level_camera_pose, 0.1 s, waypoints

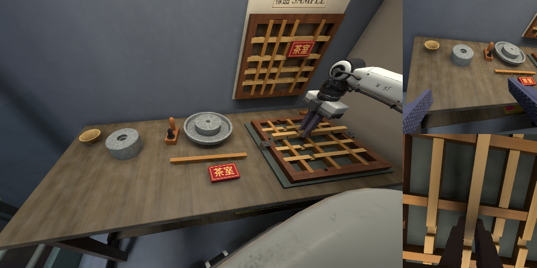R 443 389 437, 0 100 0, 14 0 -99, 16. L -389 116 -45, 21 55 81, 93 -37 1, 128. Base. Head -26 42. Camera 1248, 0 67 74, 100 0 0
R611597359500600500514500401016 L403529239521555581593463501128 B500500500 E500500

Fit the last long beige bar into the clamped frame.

R610599359500600500516500401000 E503500
